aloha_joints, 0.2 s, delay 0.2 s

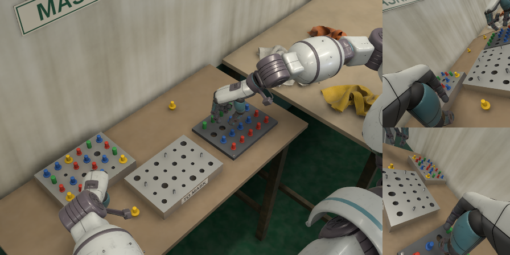R joints 127 35 -83 117 67 -66 45, 691 70 937, 4 4 -100, 75 66 6, 10, tips 21 36 153, 23 79 155, 8 54 93. L joints 77 101 -43 105 125 -41 -36, 649 566 944, 20 -12 -97, -84 49 -23, 10, tips 21 -36 153, 23 -80 155, 9 -54 93. Torso joints 284. Base. Camera -91 840 2031, 54 -43 -72, -61 -79 1
[1.337, 1.759, -0.750, 1.825, 2.175, -0.721, -0.634, 0.09, 0.021, -0.036, 0.153, 0.023, -0.080, 0.155, 0.009, -0.054, 0.093, 2.213, 0.616, -1.451, 2.036, 1.162, -1.152, 0.785, 0.09, 0.021, 0.036, 0.153, 0.023, 0.079, 0.155, 0.008, 0.054, 0.093, 0.284, 0.000, 0.000, 0.000]

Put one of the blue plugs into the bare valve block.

[1.336, 1.758, -0.751, 1.825, 2.174, -0.720, -0.634, 0.09, 0.021, -0.036, 0.153, 0.023, -0.080, 0.154, 0.008, -0.054, 0.093, 2.155, 0.618, -1.498, 2.050, 1.070, -1.111, 0.818, 0.09, 0.021, 0.036, 0.153, 0.023, 0.080, 0.155, 0.008, 0.054, 0.092, 0.285, 0.000, 0.000, 0.000]
